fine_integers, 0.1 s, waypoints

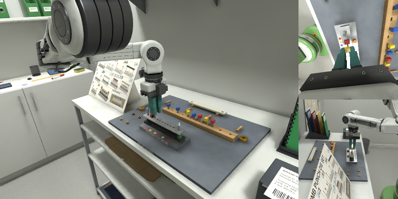R 598 155 113, 0 0 -100, 100 -1 0, 15. Base. Camera 169 -333 443, 58 71 -40, 75 -66 -7
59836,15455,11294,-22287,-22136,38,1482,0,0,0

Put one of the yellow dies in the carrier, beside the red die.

59836,15455,10694,-22280,-22146,-12,0,30,-12,2
